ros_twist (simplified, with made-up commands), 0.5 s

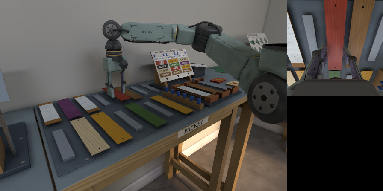R 755 141 28, 0 0 -100, 1 -100 0, 45. Base. Camera 151 440 260, 75 -55 -36, -59 -80 -1

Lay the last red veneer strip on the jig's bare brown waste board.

twist: {linear: {x: -0.132, y: -0.159, z: 0.069}, angular: {x: 0.00, y: 0.00, z: 0.00}}
gripper: {position: 0.039}
cmd_vel: {linear: {x: 0.000, y: 0.000}, angular: {z: 0.000}}
